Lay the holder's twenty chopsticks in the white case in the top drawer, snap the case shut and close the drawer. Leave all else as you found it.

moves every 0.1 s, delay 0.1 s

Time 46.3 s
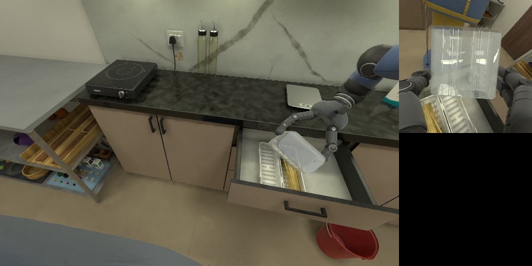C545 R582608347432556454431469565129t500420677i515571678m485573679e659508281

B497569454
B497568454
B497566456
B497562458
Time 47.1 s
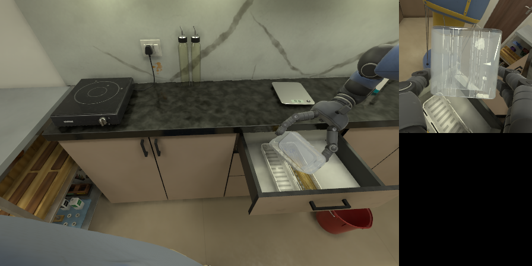C545 R583608347432556454431469565129t500420677i515571678m485573679e660508280

B498531479
B499523485
B499514491
B499506496
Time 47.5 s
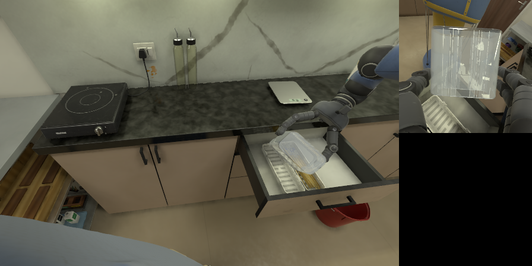C545 R583608347432556454431469565129t500420677i515571678m485573679e660508280

hold
hold
hold
hold
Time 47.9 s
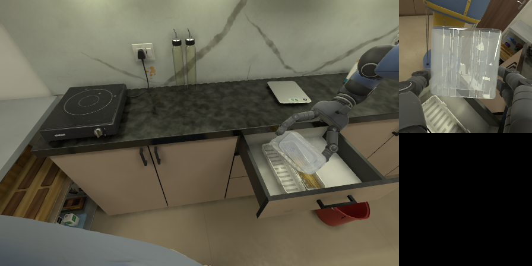C545 R583608347431556454431469565129t500420677i515571678m485573679e659508281

R510496506504501497500
R523494512509502494500
R533492517514503492500
R539492522516504489500
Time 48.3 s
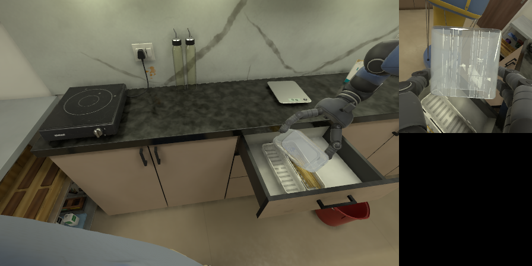C545 R588608350433562458430468564129t500420677i515571678m485573679e660505278

R542491524517504488500
R542490525519503487500e505482477
R542491526519503486500e506484476
R541491526519504486500e507488476
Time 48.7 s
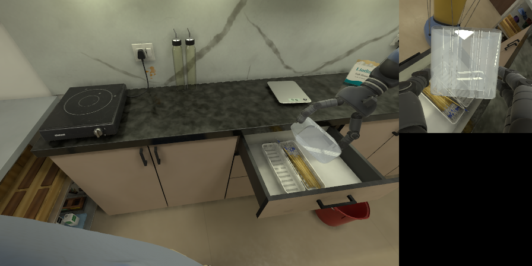C545 R606605361443580480428463558129t500420677i515571678m485573679e663497268

R540491525519504486500e508491476
R539491525519503486500e508493476
R537491526519503485500e508495478
R535492526519504484500e508498480
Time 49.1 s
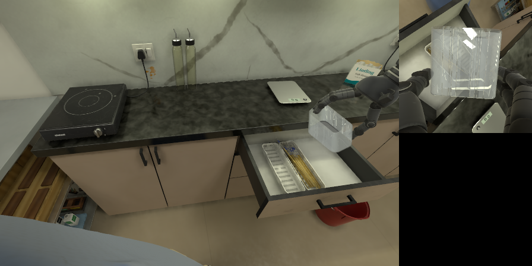C545 R625602374460591507423462551129t500420677i515571678m485573679e665492258

R534492525519504484500e508499481
R533493525519503485500e512510482
R532494525519503484500e515519484
R531495525518504484500e512516488
